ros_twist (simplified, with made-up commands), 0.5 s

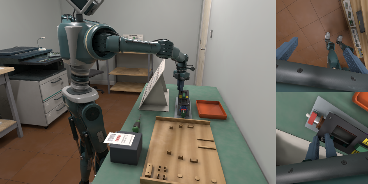R 561 -326 90, 1 0 -100, -15 -99 0, 15. L 367 327 270, 0 0 -100, 0 -100 0, 110. Base. Camera -431 -1116 532, 58 74 -35, 78 -62 -1

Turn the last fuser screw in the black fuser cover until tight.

right_twist: {linear: {x: 0.001, y: 0.000, z: -0.001}, angular: {x: -0.01, y: 0.01, z: 2.22}}
right_gripper: {position: 0.015}
left_twist: {linear: {x: 0.000, y: 0.000, z: 0.000}, angular: {x: 0.00, y: 0.00, z: 0.00}}
left_gripper: {position: 0.110}
cmd_vel: {linear: {x: 0.000, y: 0.000}, angular: {z: 0.000}}
